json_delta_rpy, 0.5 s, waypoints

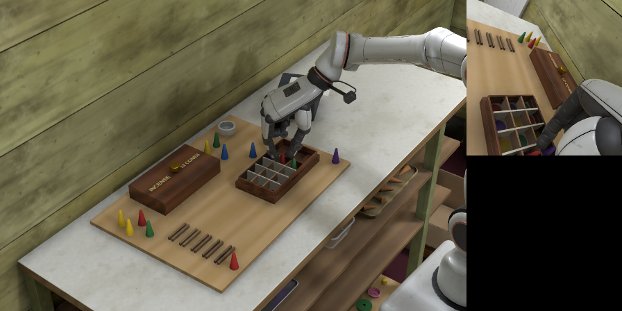R 569 46 68, 3 4 -100, 62 78 5, 6, tips 21 47 177, 22 85 178, 9 63 95, -14 58 85, -31 57 78. Camera -393 1241 1182, 55 -59 -59, -74 -68 -2

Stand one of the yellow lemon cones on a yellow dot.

{"arm": {"position": {"x": 40.1, "y": 15.9, "z": 28.2}, "grip": 0.05, "thumb": {"thumb_x": 0.0, "thumb_y": -0.5, "thumb_z": 0.0}, "index": {"index_x": -0.8, "index_y": 1.2, "index_z": 0.0}, "middle": {"middle_x": -0.6, "middle_y": 0.8, "middle_z": 8.5}, "ring": {"ring_x": 0.1, "ring_y": -0.3, "ring_z": 6.6}, "little": {"little_x": 1.0, "little_y": -0.3, "little_z": 5.8}}}
